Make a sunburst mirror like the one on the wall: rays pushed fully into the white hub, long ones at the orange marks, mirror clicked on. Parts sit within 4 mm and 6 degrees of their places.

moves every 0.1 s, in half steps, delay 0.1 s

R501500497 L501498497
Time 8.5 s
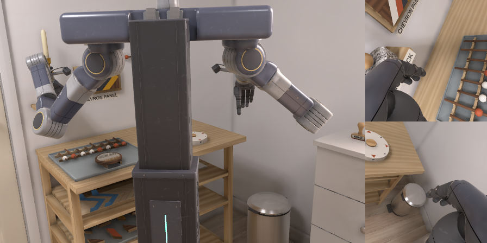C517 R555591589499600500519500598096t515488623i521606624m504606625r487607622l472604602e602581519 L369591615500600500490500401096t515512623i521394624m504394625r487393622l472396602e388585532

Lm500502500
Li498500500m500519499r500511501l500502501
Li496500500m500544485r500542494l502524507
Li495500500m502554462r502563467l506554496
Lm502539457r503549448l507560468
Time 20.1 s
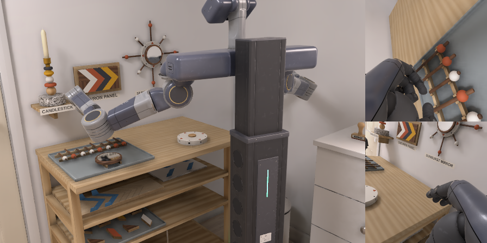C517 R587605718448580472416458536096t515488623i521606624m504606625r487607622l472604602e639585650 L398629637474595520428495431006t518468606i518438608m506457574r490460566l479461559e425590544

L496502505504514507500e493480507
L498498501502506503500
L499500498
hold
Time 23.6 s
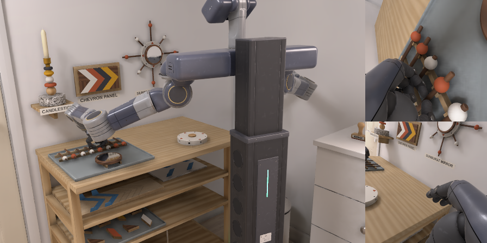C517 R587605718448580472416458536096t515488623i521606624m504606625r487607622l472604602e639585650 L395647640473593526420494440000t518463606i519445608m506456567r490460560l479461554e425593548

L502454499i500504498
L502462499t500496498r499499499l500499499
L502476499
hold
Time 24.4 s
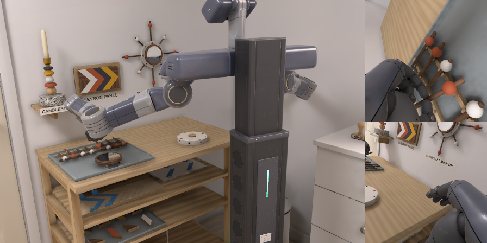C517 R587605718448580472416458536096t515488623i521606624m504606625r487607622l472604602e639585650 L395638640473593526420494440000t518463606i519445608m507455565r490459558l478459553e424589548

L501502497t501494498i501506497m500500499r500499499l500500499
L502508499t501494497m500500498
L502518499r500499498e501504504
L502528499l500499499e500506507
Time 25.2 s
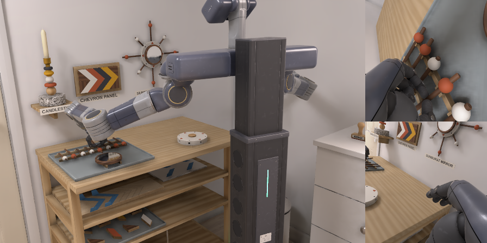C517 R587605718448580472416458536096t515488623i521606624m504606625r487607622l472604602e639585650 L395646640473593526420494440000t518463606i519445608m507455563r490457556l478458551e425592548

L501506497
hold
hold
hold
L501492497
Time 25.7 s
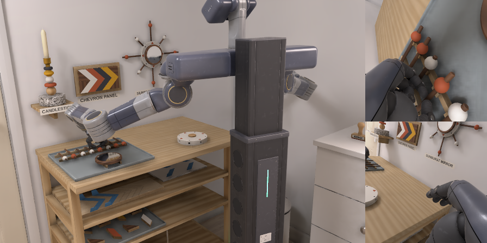C517 R587605718448580472416458536096t515488623i521606624m504606625r487607622l472604602e639585650 L395647640473593526420494440000t517463607i519445608m507455563r490457556l478458551e425593548

L499482498
L499466498
L502456499
L502464499
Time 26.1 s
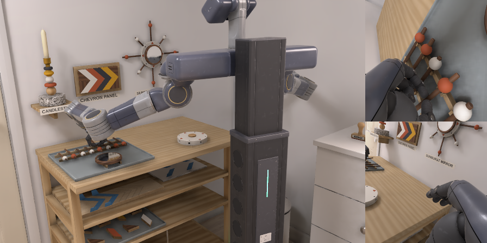C517 R587605718448580472416458536096t515488623i521606624m504606625r487607622l472604602e639585650 L395643640473593526420494440000t517463607i519445608m507455563r490457556l478458551e425591548

L502476499
Le497490502
hold
hold
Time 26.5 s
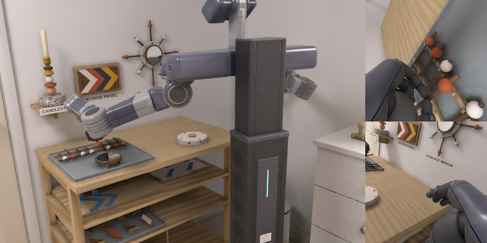C517 R587605718448580472416458536096t515488623i521606624m504606625r487607622l472604602e639585650 L395638640473593526420494440000t517463607i519445608m507455563r490457556l478458551e424589547

hold
L513490501500498500500
L529482507500492500500
L563478519499482498500e498492487
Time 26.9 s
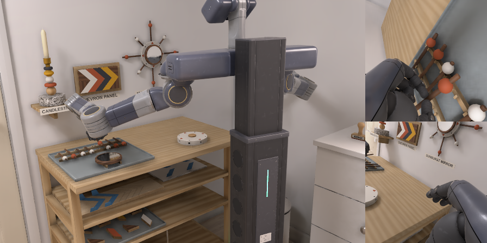C517 R587605718448580472416458536096t515488623i521606624m504606625r487607622l472604602e639585650 L397636641473593526421494439000t517463607i519445608m507455563r490457556l478458551e424588547

L595478531498472497500e498488487
L614486540497468495500e496486498
L620494541497466495500e493484512
L623498542498464494500e491482527
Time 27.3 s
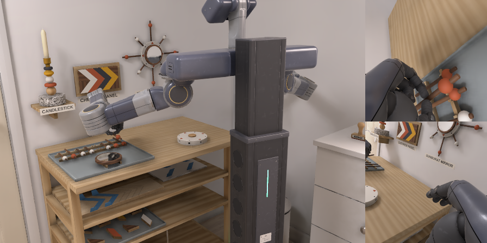C517 R587605718448580472416458536096t515488623i521606624m504606625r487607622l472604602e639585650 L418633648470594518435494424000t517463607i519445608m507455563r490457556l478458551e423586544

L623498542500464493500i501507495e491482544
L622500540500464493500t502492496i502508495
L622500540500462493500t502491495i502509494
L622498540500462493500t501490494i502510493
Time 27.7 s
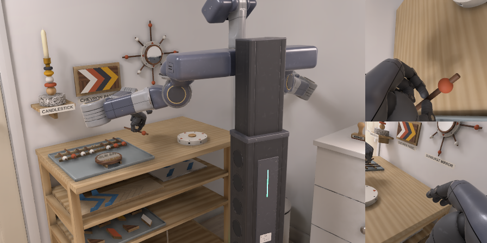C517 R587605718448580472416458536096t515488623i521606624m504606625r487607622l472604602e639585650 L444633657470595509457495410000t518463607i519445608m507455563r490457556l478458551e422582554

L620498541501464494500t501488494i502511493
L620498541501464494500i501511492e533516624
L620498541501462494500e547512630
L619498539501462494500e565516629
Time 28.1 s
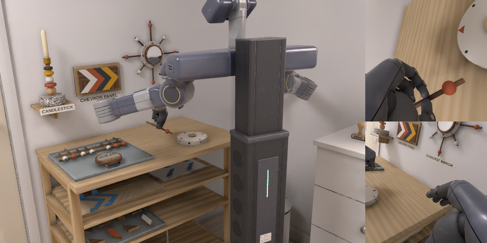C517 R587605718448580472416458536096t515488623i521606624m504606625r487607622l472604602e639585650 L471633666473596501483496402000t518462606i520445608m507455563r490457556l478458551e426586578

L621500538503464493500e581514624
L622500540503464493500e593508616
L622498540503464493500e609504608
L622498540504466495500e620500596
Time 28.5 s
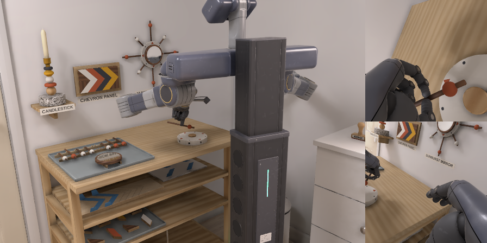C517 R588605718448580472416458536096t515488623i521606624m504606625r487607622l472604602e639585650 L498633675478597495511498401000t518462606i522446608m507455563r490457556l478458551e443589605

L622500537504466495500e627496582
L622498537504466495500e635492567
L621500538504466495500e641488551
L611518535504468495500e642492534
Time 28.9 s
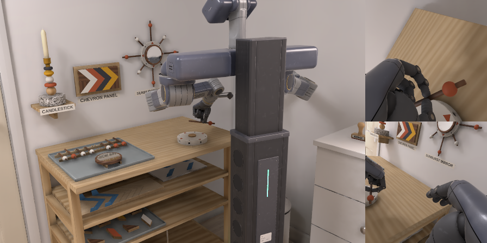C517 R588605718448580472416458536096t515488623i521606624m504606625r487607622l472604602e639585650 L525633684483598492537499407000t518462606i522446608m507455563r490457556l478458551e471588623

L598538529505472497500t502489494i499512491e631500514
L561558517503482498500e590514499
L525568505503492498500e545524492
L498552497
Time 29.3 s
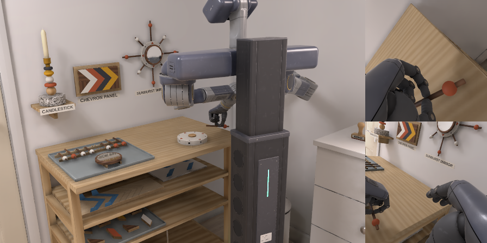C517 R588605718447580472417458536096t515488623i521606624m504606625r487607622l472604602e639585650 L543643690486599491553500415000t518462606i521446608m507455563r490457556l478458551e497588627

L490524492
L491506494
L498500497
hold
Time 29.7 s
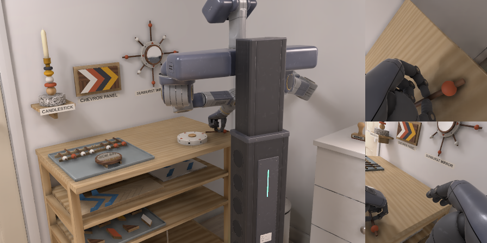C517 R587605718448580472416458536096t515488623i521606624m504606625r487607622l472604602e639585650 L542648689487599492554500416000t518462606i521445608m507455563r490457556l478458551e497591626

hold
hold
L498500497
L497500495t503490495
L495500496
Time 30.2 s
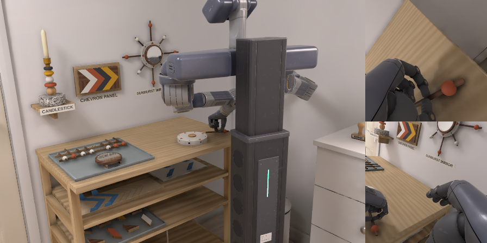C517 R588605718448580472417458536096t515488623i521606624m504606625r487607622l472604602e639585650 L542649689487599492553500415000t518462606i521445608m507455563r490457556l478458551e497591626

hold
hold
hold
L498500497501498497500
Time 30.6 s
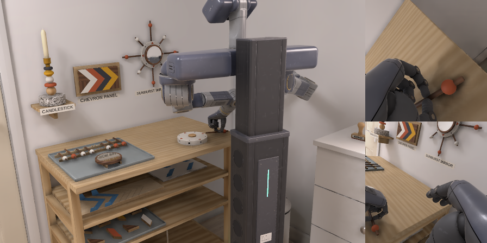C517 R588605718448580472417458536096t515488623i521606624m504606625r487607622l472604602e639585650 L542649689487599492553500415000t519462606i521446608m507455563r490457556l478458551e497591626

L495500496501494494500
L493500493503492491500
L493500493505492490500
L494500494505492490500
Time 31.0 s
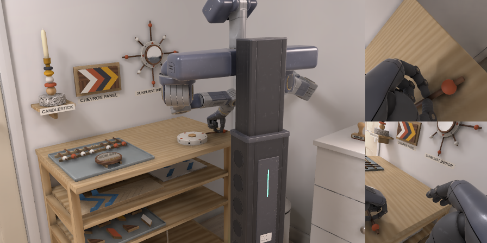C517 R588605718448580472417458536096t515488623i521606624m504606625r487607622l472604602e639585650 L541649688493600493557499418000t519462606i521446608m507455563r490457556l478458551e495592626

L495498496505494492500
hold
hold
hold
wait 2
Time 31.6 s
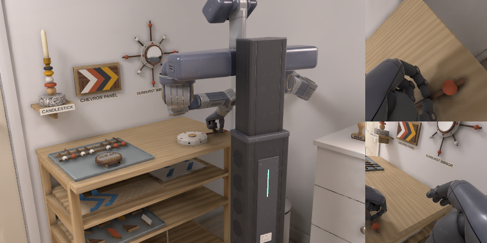C517 R588605718448580472417458536096t515488623i521606624m504606625r487607622l472604602e639585650 L541649688497600496560498420000t519462606i521446608m507455563r490457556l478458551e492594625

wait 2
L499498498503500498500
L499498498504502495500
L497500495
L493500493502500499500
L487500492502500499500
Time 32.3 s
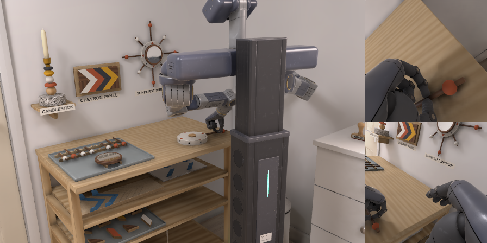C517 R588605718448580472417458536096t515488623i521606624m504606625r487607622l472604602e639585650 L541649688499600497559498419000t519462606i521446608m507455563r490457556l478458551e490595625

L486498490
L488498489
L489500490
L494500494
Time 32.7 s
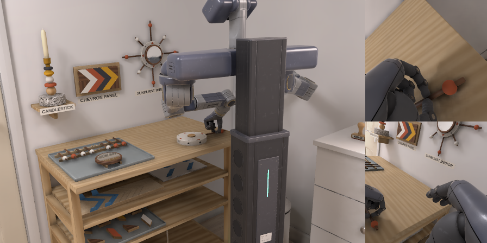C517 R588605718448580472417458536096t515488623i521606624m504606625r487607622l472604602e639585650 L538649687500600498559498419000t519462606i521446608m507455563r490457556l478458551e487596624

hold
hold
L499498498502500499500
L502498499
L503500501503502498500
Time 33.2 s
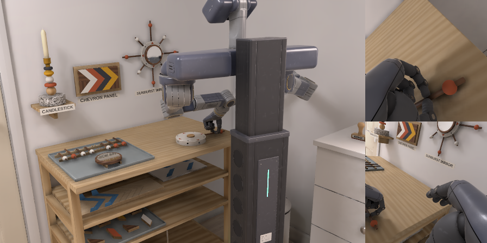C517 R588605718448580472417458536096t515488623i521606624m504606625r487607622l472604602e639585650 L538649686500600498559499419000t519462606i521446608m507455563r490457556l478458551e486596624

hold
hold
L501498497
hold
hold
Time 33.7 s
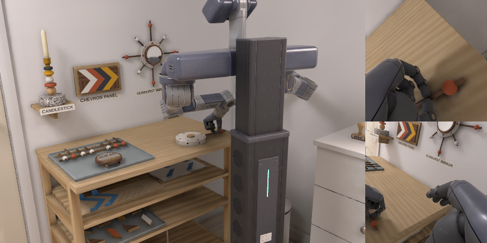C517 R588605718448580472417458536096t515488623i521606624m504606625r487607622l472604602e639585650 L538650687501600500558499419000t519462606i521446608m507455563r490457556l478458551e486596624

L495498496
L493498493
L490500492499500498500
L489500490
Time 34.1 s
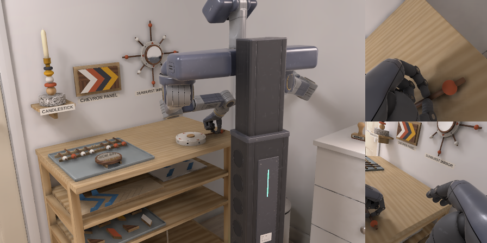C517 R588605718448580472417458536096t515488623i521606624m504606625r487607622l472604602e639585650 L538649686501600500558499419000t519462606i521446608m507455563r490457556l478458551e485597623

L490498492t503489495i500512491
L491498494
hold
L499498496
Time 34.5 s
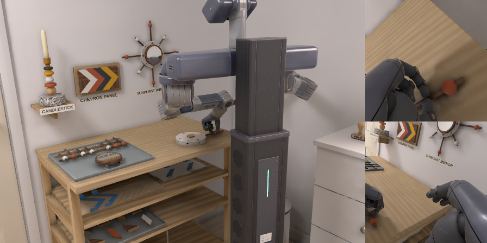C517 R588605718448580472417458536096t515488623i521606624m504606625r487607622l472604602e639585650 L536650685502600499558498419000t520462606i520446608m507455563r490457556l478458551e483598623

hold
hold
L496498493500504500500
L492498488501506502500
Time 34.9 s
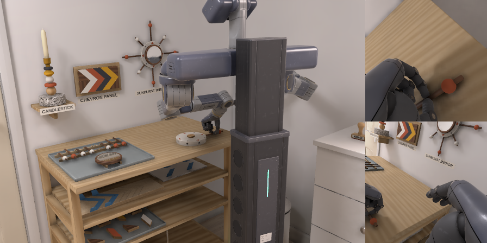C517 R588605718448580472417458536096t515488623i521606624m504606625r487607622l472604602e639585650 L536650685502600499558498418000t520462607i520446608m507455563r490457556l478458551e483598623

L487498484501508502500e479496497
L486498483501512502500
L487498484501512502500
L491500487499508503500
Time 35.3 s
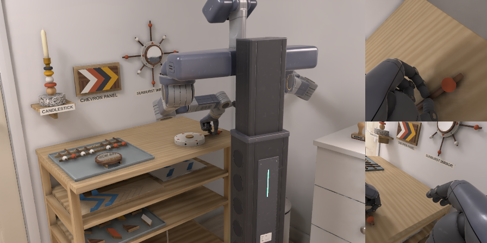C517 R588605718448580472417458536096t515488623i521606624m504606625r487607622l472604602e639585650 L533649682500600500551500414000t521462607i520446608m507455563r490457556l478458551e478598622

L495500492
hold
hold
L499498496t500490495i501510493
L501498494t500492496i501509494
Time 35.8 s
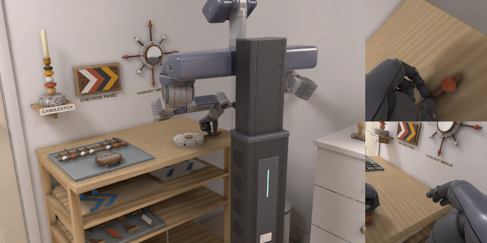C517 R588605718448580472417458536096t515488623i521606624m504606625r487607622l472604602e639585650 L533650681499600499549500413000t521462607i520446608m507455563r490457556l478458551e476598621

L501498494500502500500t500493496i501508495
L503496493t500494497i500507495
L503498493t499495497
Li499506496
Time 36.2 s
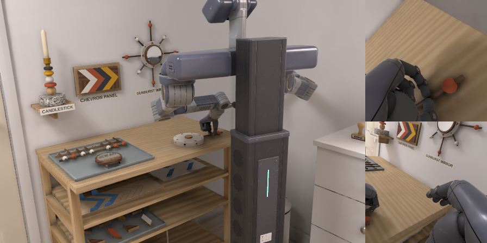C517 R588605718448580472417458536096t515488623i521606624m504606625r487607622l472604602e639585650 L533649680499600499548500413000t520463607i521446608m507455563r490457556l478458551e476598621

hold
L499498496i501505497
Lt500495498
hold
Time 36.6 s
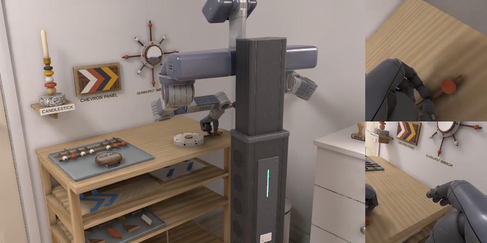C517 R588605718448580472417458536096t515488623i521606624m504606625r487607622l472604602e639585650 L533650680499600499548500412000t519463607i519445608m507455563r490457556l478458551e476598621

hold
L501498497500502500500t500496498
L499498496502504499500
L496498493
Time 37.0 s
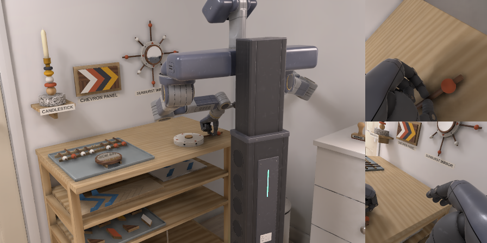C517 R588605718448580472417458536096t515488623i521606624m504606625r487607622l472604602e639585650 L534650680499600499548500412000t519463607i519445608m507455563r490457556l478458551e476598621

L490498492
L486498490
L486498490
L487498492
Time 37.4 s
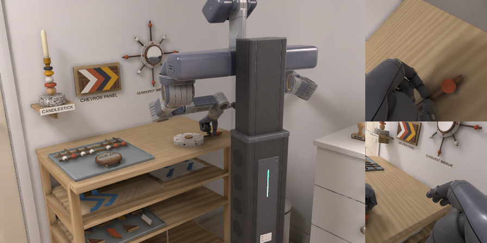C517 R588605718448580472417458536096t515488623i521606624m504606625r487607622l472604602e639585650 L532649679500600500547500412000t519463607i519445608m507455563r490457556l478458551e474599620

L490498492
hold
hold
hold
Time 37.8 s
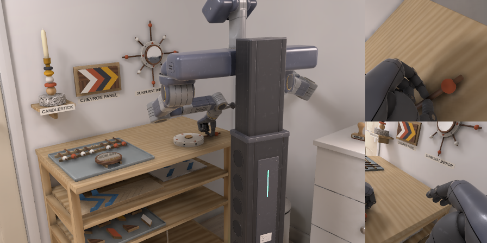C517 R588605718448580472417458536096t515488623i521606624m504606625r487607622l472604602e639585650 L530649678500600500547500412000t519463607i519445608m507455563r490457556l478458551e472599619

Lt500498499i501503498
L499498498t501500500i500501500
Lt500502500i500498500
Lt500503500i499497500
Li500497500
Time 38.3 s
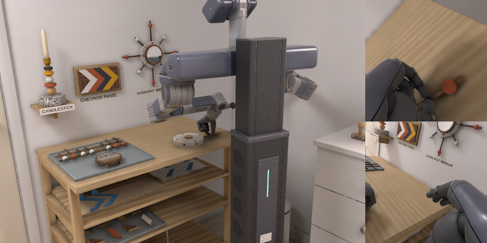C517 R588605718448580472417458536096t515488623i521606624m504606625r487607622l472604602e639585650 L530649678500600500547500412000t520464607i519445608m507455563r490457556l478458551e472599619

Lt499501500i499496500m500501504r500502502l500501501
Lm500500506r500501504l501502505
Lm500500506l500501503
Lt499500500m500500503r500501506l501501505
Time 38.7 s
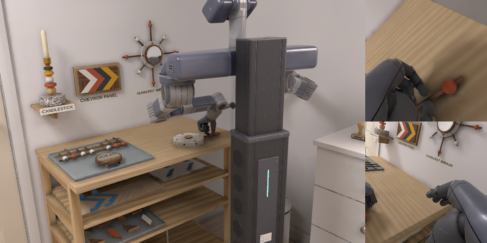C517 R588605718448580472417458536096t515488623i521606624m504606625r487607622l472604602e639585650 L530649678500600500547500412003t519466607i518440608m507456567r490459558l478459553e472599619

L499496498m500500502l501501504
L499480498m500500502r500501505
L498454497r500500502l500500502
L487432494500504500500m500500502r500500502e485468510
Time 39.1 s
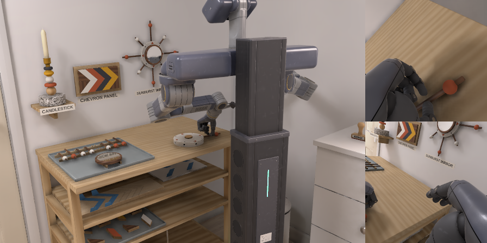C517 R588605718448580472417458536096t515488623i521606624m504606625r487607622l472604602e639585650 L530648678500600500547500412003t518466607i518440608m507456571r490460564l479461558e472599619

L470422491499510503500m500500502l500500501e464462504
L443436482499518503500e434472483
L410468473499528503500m500500502e401492450
L387492466501536504500e384504421
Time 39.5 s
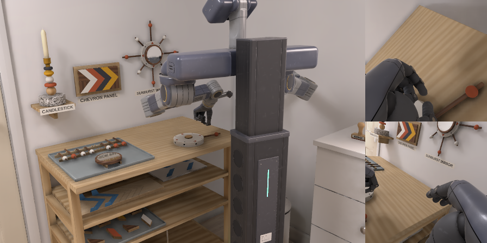C517 R588605718447580472417458536096t515488623i521606624m504606625r487607622l472604602e639585650 L524633676498600500540501408003t518466607i518440608m507456573r490460566l478461559e463592619

L379502465501538504500e385504401
L380504466501540502500e394500385
L382504465501540502500e408496374
L379504465502538503500e425490370
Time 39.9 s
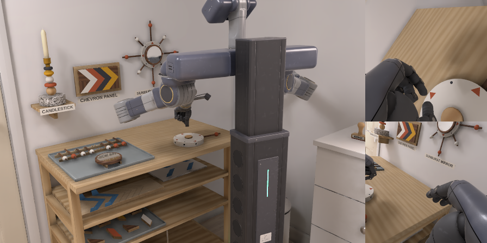C517 R587605718448580472416458536096t515488623i521606624m504606625r487607622l472604602e639585650 L498633669496600501512502401003t518466607i518440608m507456574r490460566l478461559e438593597

L379504465503538505500e442486371
L376504464502540503500e457480375
L376504464502540503500e471476390
L377504466503538505500e484480410
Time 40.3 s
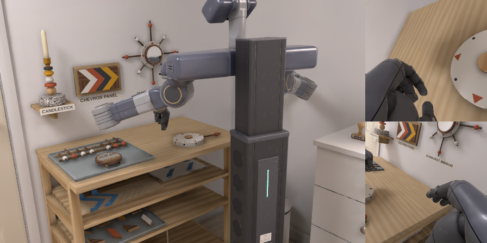C517 R588605718447580472417458536096t515488623i521606624m504606625r487607622l472604602e639585650 L472634662494600504482503402003t518466607i518440608m507456574r490460566l478461559e425590569

L380506466502538503500
L380504466502540503500
L381504463504542502500
L381506463504542502500
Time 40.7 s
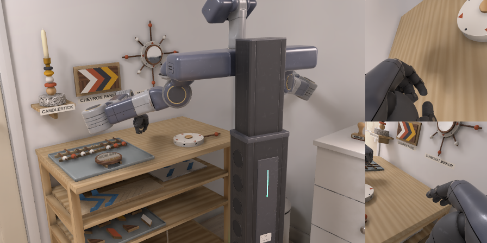C517 R587605718448580472417458536096t515488623i521606624m504606625r487607622l472604602e639585650 L444635655494599508455504411003t518466607i518440608m507456574r490460566l478461559e423588552

L382506465504540502500e501506509
L385504467504540502500e496492527
L391504469504538502500e494484542
L413504473504530502500
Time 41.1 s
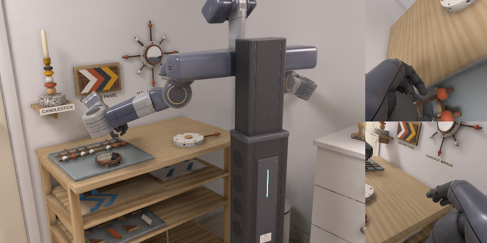C517 R587605718448580472416458536096t515488623i521606624m504606625r487607622l472604602e639585650 L418636647496599513430507429003t518466607i518440608m507456574r490460566l478461559e424590552

L446502483501518502500
L475500490499508503500
hold
hold
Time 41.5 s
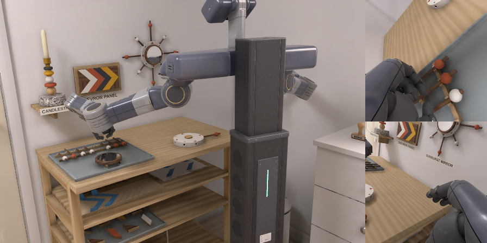C517 R587605718448580472416458536096t515488623i521606624m504606625r487607622l472604602e639585650 L405637644498599515420508440003t518466607i518440608m507456574r490460566l478461559e423587558

hold
L499500498500500500500
hold
L502498499
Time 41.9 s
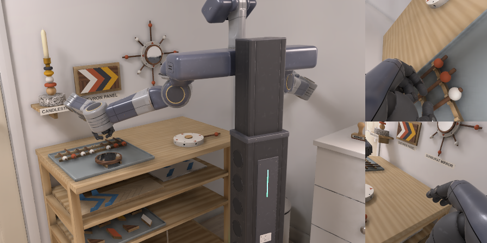C517 R587605718448580472416458536096t515488623i521606624m504606625r487607622l472604602e639585650 L405637643497599515420507441003t518466607i518440608m507456574r490460566l478461559e423587558

hold
hold
L501502497
L502508499
L501522502
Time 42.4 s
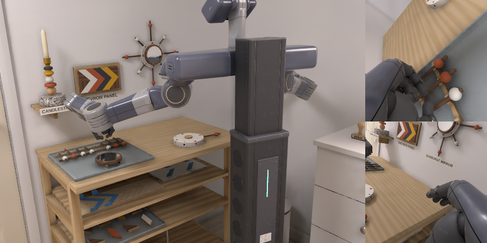C517 R587605718448580472416458536096t515488623i521606624m504606625r487607622l472604602e639585650 L405637644497599515420507441003t518466607i518440608m507456574r490460566l478461559e423587558

L501534502
L501538502
L503536501t500496500i501505500
L503524501
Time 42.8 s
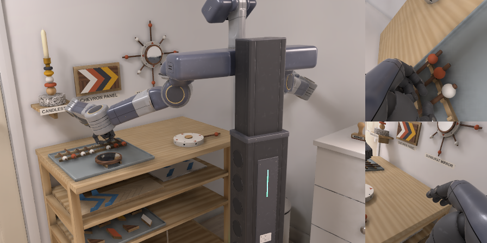C517 R587605718448580472416458536096t515488623i521606624m504606625r487607622l472604602e639585650 L405644644498599515420507440003t518466607i518440608m507456574r490460566l478461559e424591560

L502512499t500496500i501506500
L502504499t500502500i501505500
Lt500501499i500501499
Lt500498498i500503497m500500498r500500498l501500499
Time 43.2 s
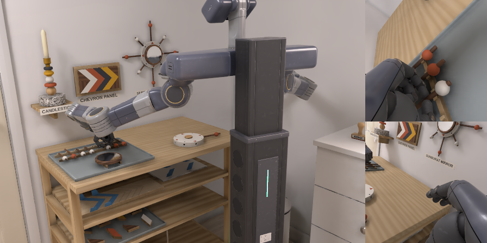C517 R587605718448580472416458536096t515488623i521606624m504606625r487607622l472604602e639585650 L405647644498599515420507440000t518464607i519445609m507456574r490460566l478461559e425592561

Lt501494497i501504497m500500497r500500497l501500497
Lm500500497r500500497
Lt501494498i501505498m500500497r500500497l501500497
L502492499m500500497r500500497e496490501
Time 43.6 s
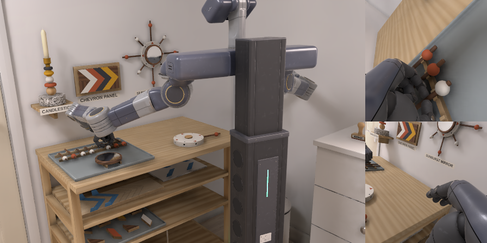C517 R587605718448580472416458536096t515488623i521606624m504606625r487607622l472604602e639585650 L405647645497599515420507440000t518464605i520446607m507456571r490460564l479461557e425592561

L502482499m500500497r500500497l500500498
L502466499m500500497r500500497l500500498
L501454497i501506497m500500497l500500498
L501462497m500500497r500499497l500499498
